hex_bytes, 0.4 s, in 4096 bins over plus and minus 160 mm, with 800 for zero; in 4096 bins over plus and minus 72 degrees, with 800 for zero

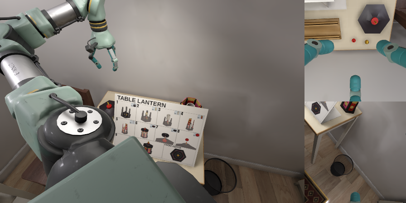R 442 297 -69, -21 52 83, 97 -2 26, 142, tips 0 -82 147, 71 41 147, -71 41 147. L -195 345 548, 0 100 0, -97 0 -26, 67, tips 0 41 146, 36 -21 146, -36 -20 147. Base. Head 52 47. Camera 715, 0 73 68, 100 0 0

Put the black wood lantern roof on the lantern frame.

80A7F78088008008000008008008008008008008008008007F580980780080080087C8008008008008008008008008005BFB9C7F4800800
